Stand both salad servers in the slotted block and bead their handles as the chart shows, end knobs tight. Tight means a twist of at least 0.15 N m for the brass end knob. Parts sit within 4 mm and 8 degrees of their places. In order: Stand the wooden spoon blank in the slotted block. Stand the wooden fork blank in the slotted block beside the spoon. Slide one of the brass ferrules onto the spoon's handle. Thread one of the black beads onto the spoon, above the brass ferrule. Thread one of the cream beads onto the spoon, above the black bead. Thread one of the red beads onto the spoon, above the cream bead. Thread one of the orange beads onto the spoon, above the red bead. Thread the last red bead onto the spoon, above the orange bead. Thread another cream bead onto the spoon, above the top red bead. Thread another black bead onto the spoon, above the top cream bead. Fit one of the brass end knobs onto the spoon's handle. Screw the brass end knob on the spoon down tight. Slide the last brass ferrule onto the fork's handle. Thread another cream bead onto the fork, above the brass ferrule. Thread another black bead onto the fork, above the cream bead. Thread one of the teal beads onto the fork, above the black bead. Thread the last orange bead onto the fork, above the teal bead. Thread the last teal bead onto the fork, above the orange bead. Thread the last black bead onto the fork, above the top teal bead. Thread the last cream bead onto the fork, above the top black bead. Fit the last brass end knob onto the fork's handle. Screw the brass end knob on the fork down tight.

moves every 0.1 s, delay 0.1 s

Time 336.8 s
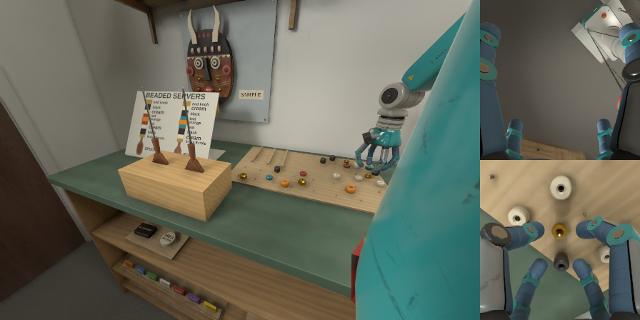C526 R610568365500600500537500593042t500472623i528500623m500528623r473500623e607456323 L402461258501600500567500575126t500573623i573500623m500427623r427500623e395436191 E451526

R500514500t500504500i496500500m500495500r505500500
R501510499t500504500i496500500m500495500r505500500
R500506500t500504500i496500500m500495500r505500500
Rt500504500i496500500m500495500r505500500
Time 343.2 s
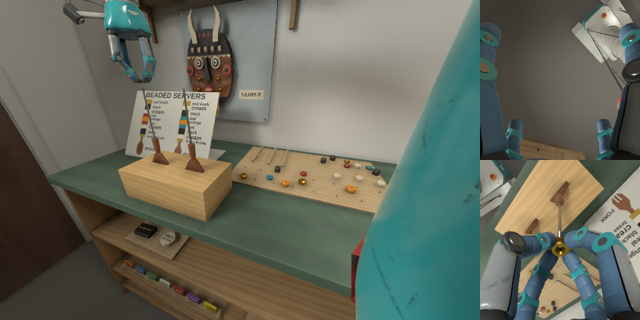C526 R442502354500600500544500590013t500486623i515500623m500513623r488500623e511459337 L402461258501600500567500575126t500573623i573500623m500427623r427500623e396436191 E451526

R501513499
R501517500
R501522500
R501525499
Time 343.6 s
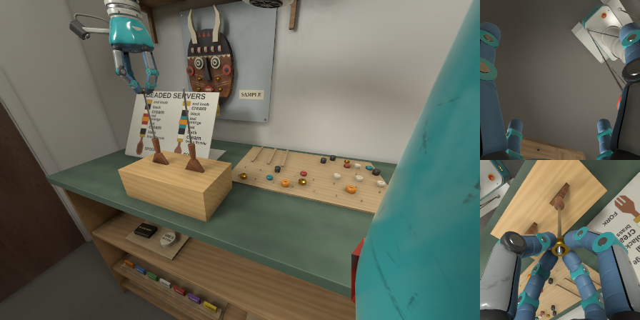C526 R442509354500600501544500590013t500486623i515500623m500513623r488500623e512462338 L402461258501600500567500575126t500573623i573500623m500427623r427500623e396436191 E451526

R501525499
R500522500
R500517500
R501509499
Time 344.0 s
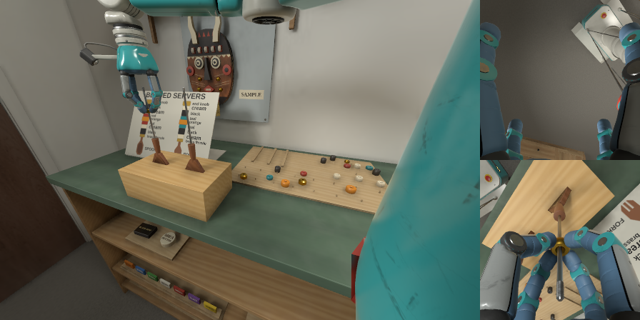C526 R441520354500600500544500590013t500486623i515500623m500513623r488500623e512468339 L402461258501600500567500575126t500573623i573500623m500427623r427500623e396436191 E451526

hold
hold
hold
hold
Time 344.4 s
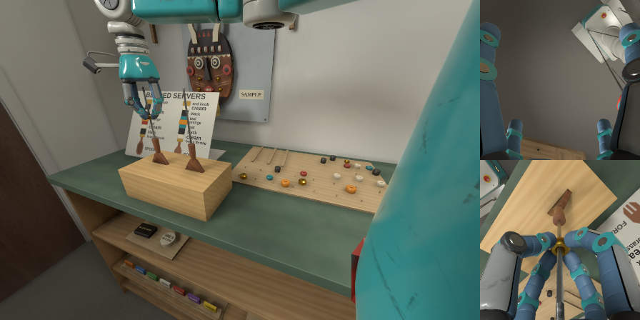C526 R442523354500600501544500590013t500486623i515500623m500513623r488500623e513469339 L402461258501600500567500575126t500573623i573500623m500427623r427500623e396436191 E451526

Rt500503499i497499499m500496498r504499498
R501496500t500499500i499500500m500499500r501500500
R501490500t500498500i501500500m500502500r498500500
R501483499t500497500i503500500m500503500r497500500
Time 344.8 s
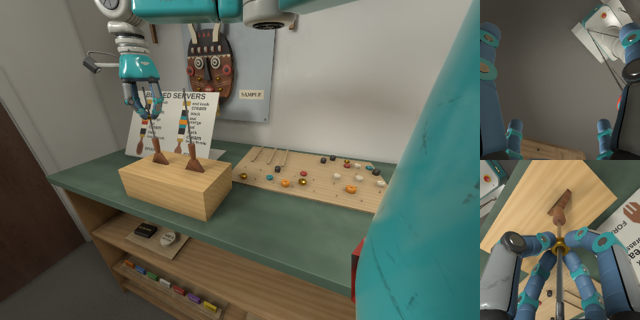C526 R442522354500600500544500590014t500485623i515500623m500513623r487500623e513469339 L402461258501600500567500575126t500573623i573500623m500427623r427500623e396436191 E451526

R501474499t500497500i504500500m500504500r496500500
R501467499t500493500i508500500m500509500r490500500
R502459500t500485500i516500500m500517500r483500500
R506455501500502500500t500486500i514500500m500516500r484500500
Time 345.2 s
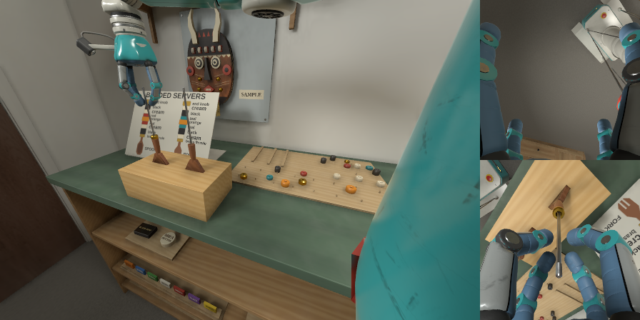C526 R442513354500600501544500590023t500481623i519500623m500517623r483500623e512464338 L402461258501600500567500575126t500573623i573500623m500427623r427500623e396436191 E451526

R522462505500511500500
R541474510500520500500
R555488515500523500500
R560499516500523500500e559495518
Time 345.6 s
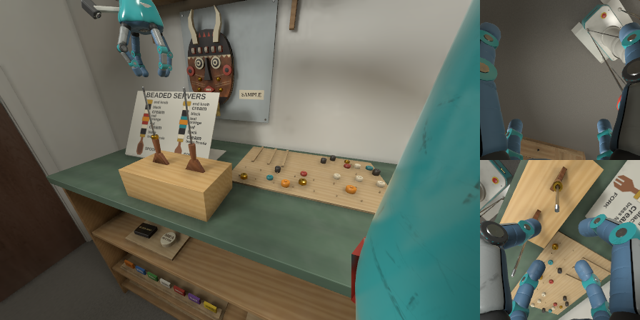C526 R451497356500600501558500582051t500467623i533500623m500532623r468500623e521456341 L402461258501600500567500575126t500573623i573500623m500427623r427500623e396436191 E451526

R560509515499522500500
R556515514499522500500
R545516512500527500500
R535515509500532499500
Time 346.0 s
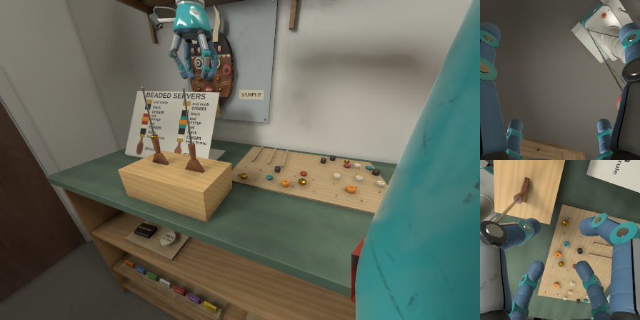C526 R476501363499600500582500558053t500467623i533500623m500533623r467500623e546456347 L402461258501600500567500575126t500573623i573500623m500427623r427500623e396436191 E451526

R538521509500533499500
R548527512500532500500
R555530515500531500500
R556531515500531500500
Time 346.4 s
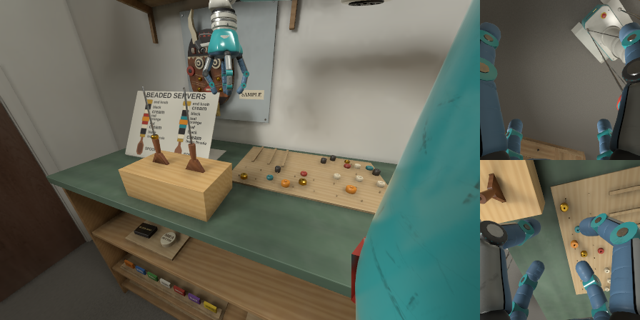C526 R494510368500600500599500513053t500467623i533500623m500533623r467500623e563458347 L402461258501600500567500575126t500573623i573500623m500427623r427500623e396436191 E451526

R554531514500531500500
R553530514500531500500
R554530514500531500500
R555530514500531500500
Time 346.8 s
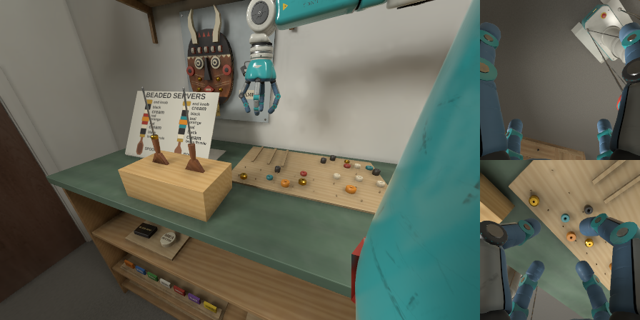C526 R520526375500600500592500462053t500467623i533500623m500533623r467500623e585460341 L402461258501600500567500575126t500573623i573500623m500427623r427500623e396436191 E451526

R554530514500531500500
R553530514500531500500
R554531514500531500500
R554531515500531500500
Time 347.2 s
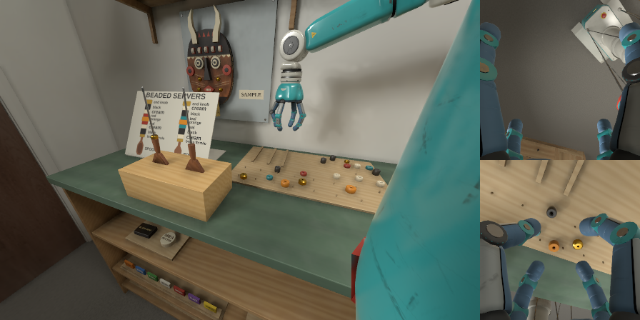C526 R543539382500600499565500424053t500467623i533500623m500533623r467500623e594460335 L402461258501600500567500575126t500573623i573500623m500427623r427500623e396436191 E451526

R553530514500531500500
R552529513500530500500
R548526513501527500500
R542524511501524500500
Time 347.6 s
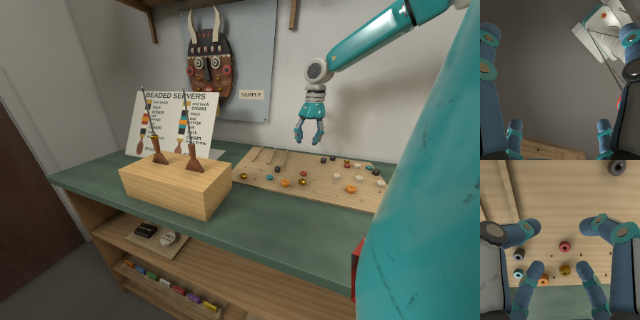C526 R564551387500600499529499404053t500467623i533500623m500533623r467500623e596461334 L402461258501600500567500575126t500573623i573500623m500427623r427500623e396436191 E451526

R535520509500521500500
R530516508500517500500
R524512507500513499500
R517509504500510499500e496506504
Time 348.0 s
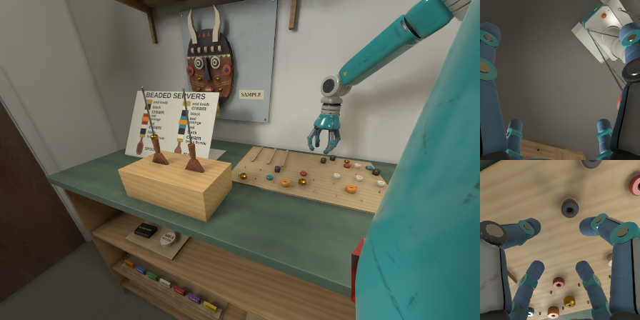C526 R581561392500600500495500400053t500467623i533500623m500533623r467500623e596466335 L402461258501600500567500575126t500573623i573500623m500427623r427500623e396436191 E451526

R509505501500506500500e495500503
Re498499501
hold
hold
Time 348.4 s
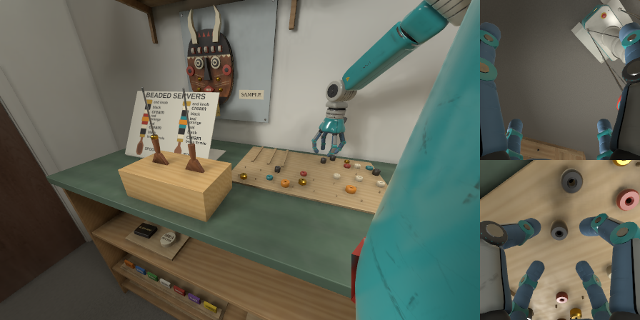C526 R584564393500600500488500401053t500467623i533500623m500533623r467500623e595466336 L402461258501600500567500575126t500573623i573500623m500427623r427500623e396436191 E451526

R500504500501500500500t500504500i496500500m500495500r505500500
R500510500t500505500i495500500r506500500
R500515500t500505500i495500500m500495500
R500516500t500505500i495500500m500495500r506500500
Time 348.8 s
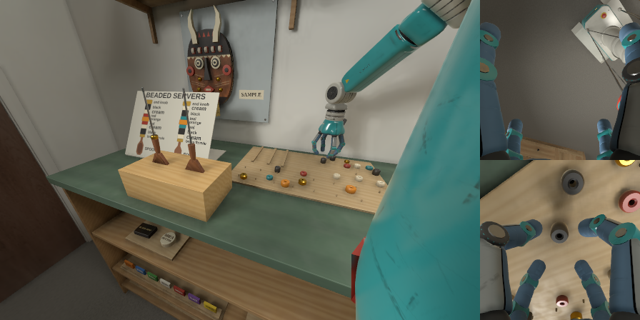C526 R584567393500600500488500401045t500471623i530500623m500530623r471500623e594468337 L402461258501600500567500575126t500573623i573500623m500427623r427500623e396436191 E451526

R500514500t500505500i495500500m500495500r506500500
R500512499t500505500i495500500m500495500r506500500
R500508499t500505500i495500500m500495500r506500500
R500505500t500505500i495500500m500495500r506500500
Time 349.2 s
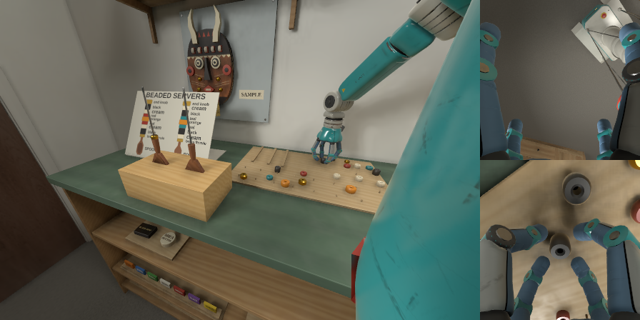C526 R584573393500600500488500401036t500476623i525500623m500525623r476500624e592471338 L402461258501600500567500575126t500573623i573500623m500427623r427500623e396436191 E451526

Rt500505500i495500500m500495500r506500500
Rt500505500i495500500m500494500r506500500
Rt500505500i495500500m500494500r506500500
Rt500505500i495500500m500494500r506500500
